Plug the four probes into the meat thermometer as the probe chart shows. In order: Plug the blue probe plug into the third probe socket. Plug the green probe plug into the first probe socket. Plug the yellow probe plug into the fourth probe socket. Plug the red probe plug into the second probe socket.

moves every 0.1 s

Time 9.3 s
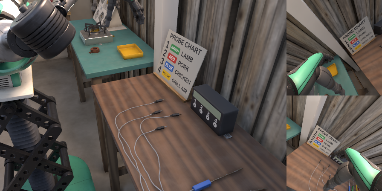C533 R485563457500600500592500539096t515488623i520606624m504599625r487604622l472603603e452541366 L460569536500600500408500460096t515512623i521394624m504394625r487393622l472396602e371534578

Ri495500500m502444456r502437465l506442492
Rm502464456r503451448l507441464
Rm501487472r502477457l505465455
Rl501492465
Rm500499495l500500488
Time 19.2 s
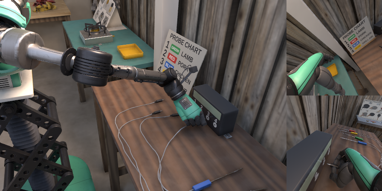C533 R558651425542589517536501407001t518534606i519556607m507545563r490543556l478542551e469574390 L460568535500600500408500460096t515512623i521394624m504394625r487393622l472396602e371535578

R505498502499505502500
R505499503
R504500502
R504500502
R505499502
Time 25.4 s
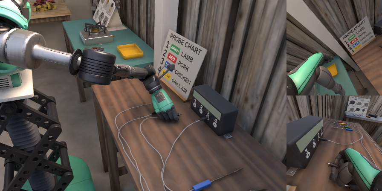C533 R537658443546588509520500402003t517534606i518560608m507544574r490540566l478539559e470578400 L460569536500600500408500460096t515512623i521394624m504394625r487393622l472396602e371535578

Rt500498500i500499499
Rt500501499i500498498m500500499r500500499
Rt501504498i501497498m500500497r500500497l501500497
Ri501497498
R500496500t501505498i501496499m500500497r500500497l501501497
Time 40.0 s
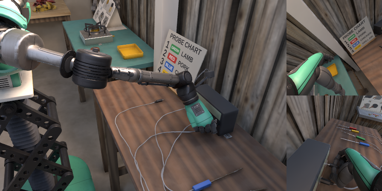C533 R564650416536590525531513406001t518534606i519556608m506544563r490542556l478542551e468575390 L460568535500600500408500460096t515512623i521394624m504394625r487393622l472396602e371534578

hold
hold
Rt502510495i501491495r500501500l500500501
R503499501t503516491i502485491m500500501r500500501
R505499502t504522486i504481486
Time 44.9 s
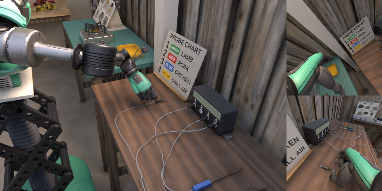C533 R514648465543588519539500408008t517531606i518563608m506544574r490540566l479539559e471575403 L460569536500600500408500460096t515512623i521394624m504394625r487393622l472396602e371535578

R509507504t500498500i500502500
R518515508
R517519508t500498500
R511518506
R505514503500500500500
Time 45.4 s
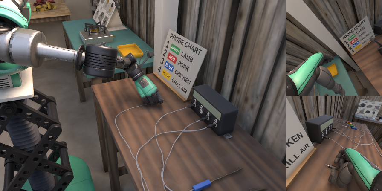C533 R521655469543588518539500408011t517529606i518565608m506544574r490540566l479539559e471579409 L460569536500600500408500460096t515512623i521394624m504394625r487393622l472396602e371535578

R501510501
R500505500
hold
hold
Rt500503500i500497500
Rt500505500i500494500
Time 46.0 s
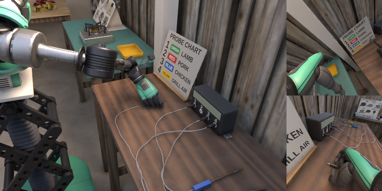C533 R521658469543588518539500408009t517530606i518564608m506544574r490540566l479539559e470580411 L460569536500600500408500460096t515512623i521394624m504394625r487393622l472396602e371535578

hold
Ri500494500
Rt500502500i501494500
Ri501494500
Rt500499499i500498498
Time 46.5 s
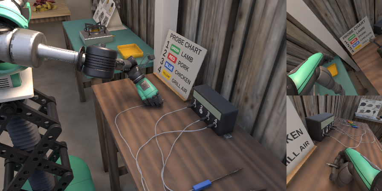C533 R521658469543588518539500408002t517533607i519557609m506544574r490540566l479539559e470580411 L460569536500600500408500460096t515512623i521394624m504394625r487393622l472396602e371535578

Rt501502498i501497497m500500498r500500498l500501499
Rt501505497i501496496m500500497r500500497l501500497
Rt500503498i500498499m500500497
R500498500t500502499i500497499m500500497r500500497l501500497
R500492500m500500497r500500497
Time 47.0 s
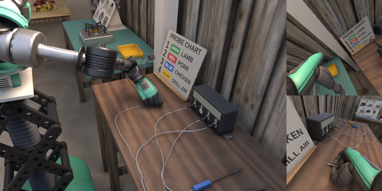C533 R521657469543588518539500408001t518534606i518557608m506544570r491540562l479539556e470580411 L460569536500600500408500460096t515512623i521394624m504394625r487393622l472396602e371535578

R501484497m500500497l500501498
R509478487m500500497r499501498
R517476476
R524482466501500501500m500500498r500501498l500501499
R528490460
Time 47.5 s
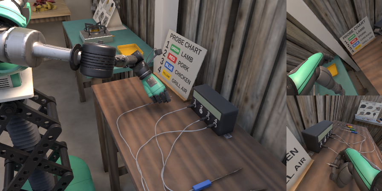C533 R528648459543588519539501408001t518534606i518557608m506544567r490541560l479540554e471574401 L460569536500600500408500460096t515512623i521394624m504394625r487393622l472396602e371535578

R529494458
R529495458501500500500
R530496459
R530498461501501500500
R527507475t500502499
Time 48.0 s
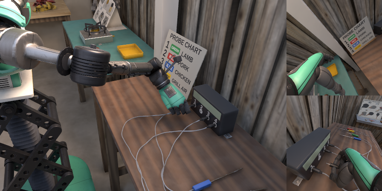C533 R546646435542588520538503408001t518534606i518557608m506544566r491541559l479541554e468572387 L460568535500600500408500460096t515512623i521394624m504394625r487393622l472396602e371535578

R523515490t500503498i501496498r499501499l500500499
R516513501t500504498i501495498m500501498r499501498
R510506504i501494498l500501498
R505501503t501505497i501494497m500501498r500501498
Rt501503499i501496498
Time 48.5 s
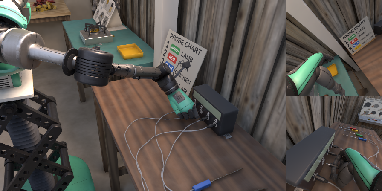C533 R553650435542588520538503408001t518534606i519556608m506545564r490542557l478542552e469575392 L460569536500600500408500460096t515512623i521394624m504394625r487393622l472396602e371535578

Rt500502499i500497498
Rm500499501r500500501l501499501
Rm500499502
Rr500499502
hold
hold
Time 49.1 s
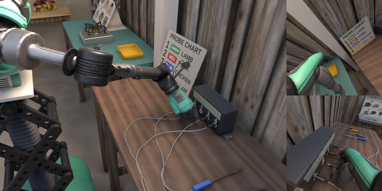C533 R553650435542588520538503408001t518534606i518557608m506544565r490542558l479541553e469575392 L460569536500600500408500460096t515512623i521394624m504394625r487393622l472396602e371535578

R501500501
R502499502500501501500
R503499503500502501500
R504499503500502500500
R504499503499502500500
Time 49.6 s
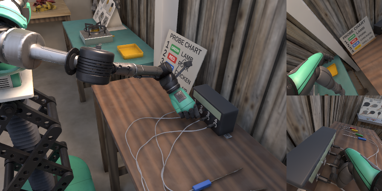C533 R554650436542589519536503407001t518534606i518557608m506544565r490542558l479541553e470575395 L460569536500600500408500460096t515512623i521394624m504394625r487393622l472396602e371535578

R504499502
R504499502500500500500
R504499502
R503500501
hold
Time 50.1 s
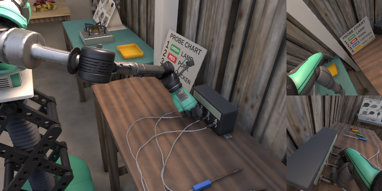C533 R556650437542589518535502407001t517534606i518557608m506544565r490542558l479541553e470576397 L460568535500600500408500460096t515512623i521394624m504394625r487393622l472396602e371535578

Rt501502499l500500501
Rt501503498i501495498r500501499
Rm500501499l500500499
R502499501t501508496i502490495l500500499
R504499502t502515492i503485490
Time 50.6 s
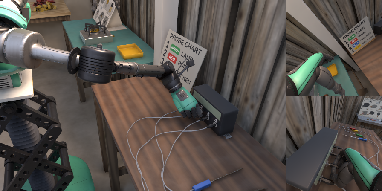C533 R556650437542589518535502406001t517535606i519556608m506545565r490543558l478541552e470576398 L460568535500600500408500460096t515512623i521394624m504394625r487393622l472396602e371535578

R505500503t503520488i505480486
R505500503m500500499r500500499l500501499
R505500503t503521487i504479485
R505499503m500500499
R505499504t504521487m500500499r500501499
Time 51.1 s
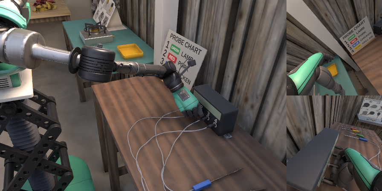C533 R558650437542589518535502406000t516535606i519556608m506545564r490542557l478542551e470576399 L460568535500600500408500460096t515512623i521394624m504394625r487393622l472396602e371535578

R506499504i505479485
R506499505
R506499505
R507499506
hold
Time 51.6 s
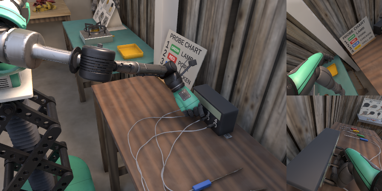C533 R559650438542589518535502406000t516536606i518556608m506545563r490543556l478542551e470577401 L459568535500600500408500460096t515512623i521394624m504394625r487393622l472396602e371535578

R506499505
R505498505
R506498506
hold
hold
hold
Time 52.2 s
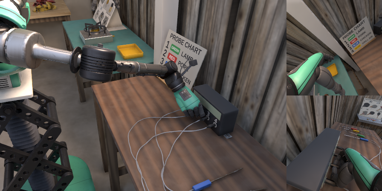C533 R559650438542589518535502406000t515536605i518557608m506545563r490543556l478542551e470577402 L459568535500600500408500460096t515512623i521394624m504394625r487393622l472396602e371535578

R502498502t503511495i502488494
R498499500t501500500i500499500
R498499500t500499500i500501500
R499498501t500498500i500502500
R498493501t500498499i500502499
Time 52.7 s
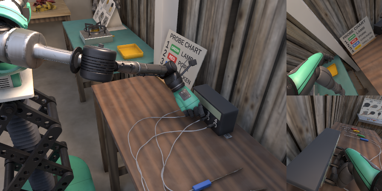C533 R559650438542589518535502407002t516534606i518559609m506545563r490543556l478542551e471576400 L460569536500600500408500460096t515512623i521394624m504394625r487393622l472396602e371535578

R496485499t500497500i500502499
R489474495t500497500i499505499m500499504r500498503l501498502
R481465491t501498501i499504500m500498507r500499503l500499503
R474464488m500498508r500498506l501498506
R469468486m500500506
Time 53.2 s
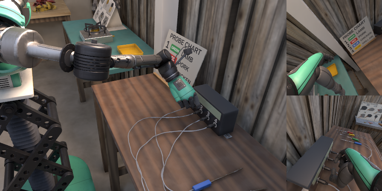C533 R551636435543589519536502407007t517531606i518564608m506543569r490542560l478540554e469569388 L460569536500600500408500460096t515512623i521394624m504394625r487393622l472396602e371535578

R467470485t501500500m500501504l500500503
R467471486i500499499m500501503r500500502l500500502
R470473487r500500502l500500502
R474477489
R481483492r500500502
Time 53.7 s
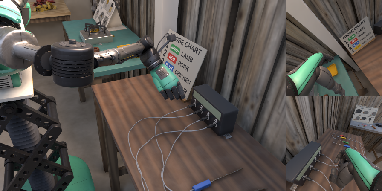C533 R534620428543588519536502407007t517531606i518563608m506544574r490541564l478539559e461563372 L460569536500600500408500460096t515512623i521394624m504394625r487393622l472396602e371535578

R488489494
R494495497r500499501
hold
R500500500
hold
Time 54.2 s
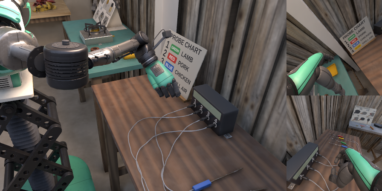C533 R531618426542589518536502407007t517531606i518563607m506544574r490540566l479539559e459562369 L460569536500600500408500460096t515512623i521394624m504394625r487393622l472396602e371535578

hold
hold
hold
hold
hold
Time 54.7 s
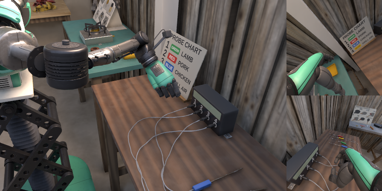C533 R531618426542589518536502407007t517531606i518563607m506544574r490540566l479539559e459562369 L460569536500600500408500460096t515512623i521394624m504394625r487393622l472396602e371535578

hold
hold
hold
hold
hold
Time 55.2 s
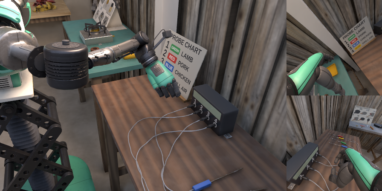C533 R531618426542589518536502407007t517531606i518563607m506544574r490540566l479539559e459562369 L460569536500600500408500460096t515512623i521394624m504394625r487393622l472396602e371535578

done
